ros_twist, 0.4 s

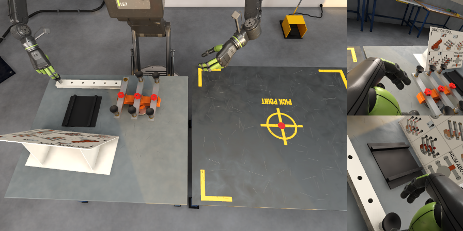R 342 -446 117, 1 0 -100, 83 56 0, 54, tips 15 13 124, 23 81 126, 6 81 126, -10 40 66, -22 39 59. L 405 335 294, -13 -81 -57, -99 16 0, 44, tips 15 -17 124, 24 -76 125, 7 -76 125, -10 -40 66, -21 -39 60. Base. Camera 1013 252 965, -45 -4 -89, -4 100 -3

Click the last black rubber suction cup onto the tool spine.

right_twist: {linear: {x: -0.010, y: -0.022, z: -0.010}, angular: {x: 0.01, y: 0.00, z: 0.00}}
right_gripper: {position: 0.054}
right_thumb: {thumb_x: 0.000, thumb_y: 0.000, thumb_z: 0.000}
right_index: {index_x: 0.000, index_y: 0.000, index_z: 0.000}
right_middle: {middle_x: 0.000, middle_y: 0.000, middle_z: 0.000}
right_ring: {ring_x: 0.000, ring_y: 0.000, ring_z: 0.000}
right_little: {little_x: 0.000, little_y: 0.000, little_z: 0.000}
left_twist: {linear: {x: 0.000, y: 0.000, z: 0.000}, angular: {x: 0.00, y: 0.00, z: 0.00}}
left_gripper: {position: 0.044}
left_thumb: {thumb_x: 0.000, thumb_y: 0.000, thumb_z: 0.000}
left_index: {index_x: 0.000, index_y: 0.000, index_z: 0.000}
left_middle: {middle_x: 0.000, middle_y: 0.000, middle_z: 0.000}
left_ring: {ring_x: 0.000, ring_y: 0.000, ring_z: 0.000}
left_little: {little_x: 0.000, little_y: 0.000, little_z: 0.000}
cmd_vel: {linear: {x: 0.000, y: 0.000}, angular: {z: 0.000}}
